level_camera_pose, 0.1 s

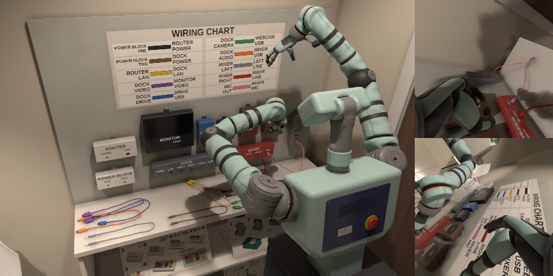R 299 316 1223, 12 85 52, -98 19 -8, 81, tips 13 -10 103, 18 89 104, 3 90 105. L 304 630 1214, -28 87 41, -82 0 -57, 6, tips 15 -26 90, 15 -53 92, 6 -36 62. Base. Camera 921, 0 48 88, 100 -1 0
R575579556512585552402519492081t500500500i500500500m500500500 L576658553472587541418500443006t500500500i500500500m500500500 B500500500

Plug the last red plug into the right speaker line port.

L574658553471587540420500441006t500501500
